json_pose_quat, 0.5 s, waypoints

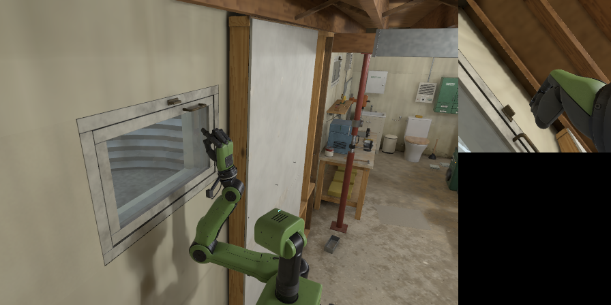R 380 -95 1975, 77 -13 63, -57 30 76, 0, tips 21 44 81, 17 49 125, 6 43 74, -10 40 66. Camera -94 646 2239, 43 -83 -36, -89 -46 0
{"arm": {"position": [0.380, -0.095, 1.975], "rotation": [0.745, 0.301, 0.310, 0.508], "gripper": 0.000, "thumb": [0.021, 0.044, 0.081], "index": [0.017, 0.049, 0.125], "middle": [0.006, 0.043, 0.074], "ring": [-0.010, 0.040, 0.066]}}

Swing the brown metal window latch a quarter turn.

{"arm": {"position": [0.362, -0.093, 1.964], "rotation": [0.738, 0.292, 0.298, 0.529], "thumb": [0.022, 0.044, 0.081], "index": [0.017, 0.048, 0.125]}}
